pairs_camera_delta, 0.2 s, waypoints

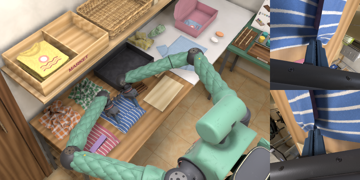R 12 104 1973, 46 80 39, -63 -2 78, 2. L -108 213 1884, 46 80 39, 62 2 -78, 2. Base. Camera 2474, 4 -61 -80

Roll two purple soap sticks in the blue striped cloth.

R: position x=-2 y=-1 z=+2 rotation rx=-0.7 ry=+0.8 rz=-0.3 grip=-2 | L: position x=-2 y=+0 z=+1 rotation rx=-0.7 ry=+0.6 rz=-0.5 grip=-2
